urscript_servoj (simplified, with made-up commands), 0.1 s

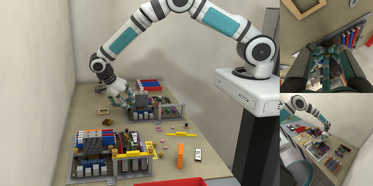R joints 15 53 81 -16 74 163, 537 -194 850, -51 -14 -85, -84 -13 53, 26, tips 0 -18 145, 17 -4 146, 16 18 146, -12 17 147, -17 -3 144. Torso joints 673. Base. Camera 681 845 1332, -18 -91 -38, -98 19 1
servoj([0.2581, 0.9300, 1.4143, -0.2808, 1.2977, 2.8528])
rq_move(214)
set_thumb([0.000, -0.018, 0.145])
set_index([0.017, -0.004, 0.146])
set_middle([0.016, 0.018, 0.146])
set_ring([-0.012, 0.017, 0.147])
set_little([-0.017, -0.003, 0.144])
set_torso([0.673])
set_base([0.000, 0.000, 0.0000])

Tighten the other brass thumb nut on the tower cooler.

servoj([0.2580, 0.9298, 1.4151, -0.2807, 1.2972, 2.8530])
rq_move(204)
set_thumb([0.000, -0.023, 0.145])
set_index([0.021, -0.006, 0.146])
set_middle([0.015, 0.021, 0.146])
set_ring([-0.014, 0.019, 0.147])
set_little([-0.022, -0.006, 0.146])
set_base([0.000, 0.000, -0.0002])
